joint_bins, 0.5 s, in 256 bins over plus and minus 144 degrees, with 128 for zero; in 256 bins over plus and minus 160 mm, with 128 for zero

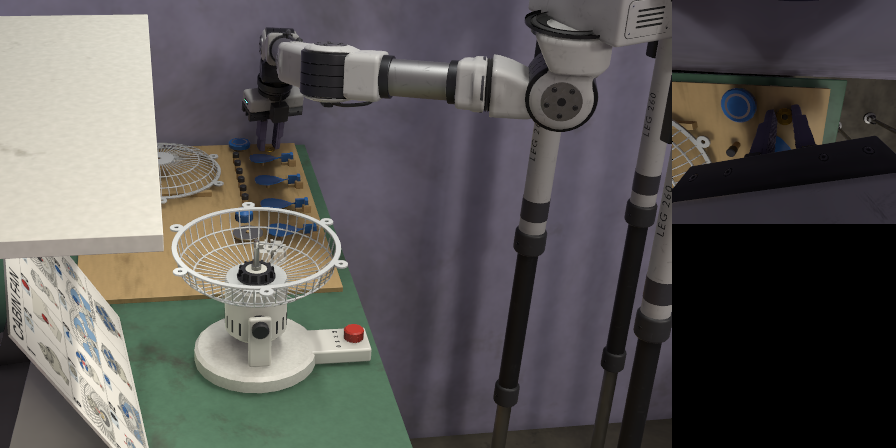R joints 38 88 102 72 -89 -67 -16, 408 -638 27, -2 -20 -98, -100 9 0, 21. Torso joints 657. Base. Camera 1358 1205 930, -46 -76 -46, -87 50 4

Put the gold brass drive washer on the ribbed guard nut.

128 129 127 128 127 127 128 29 128 128 128 128
